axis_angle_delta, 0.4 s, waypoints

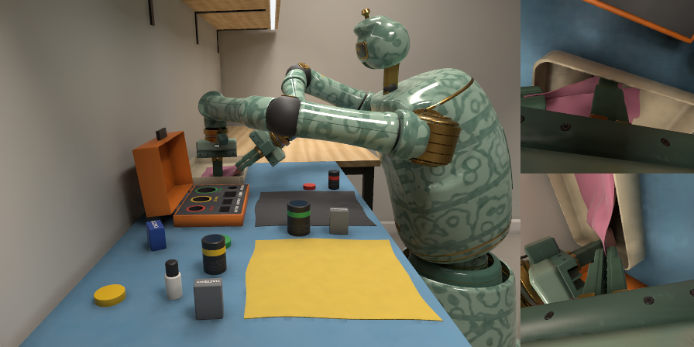R 621 23 840, 81 6 -58, -58 -4 -81, 3. L 685 41 798, 1 1 -100, 99 17 1, 0. Base. Camera 452 1104 1087, 10 -96 -24, -99 -10 -3

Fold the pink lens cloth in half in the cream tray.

right position: 1.0 -0.1 -0.6; rotation: -0.35 -0.89 -0.28 0.1; gripper: 0.5
left position: 1.1 0.0 -0.2; rotation: 0.14 -0.84 -0.53 2.7
base: 0.0 0.0 0.0
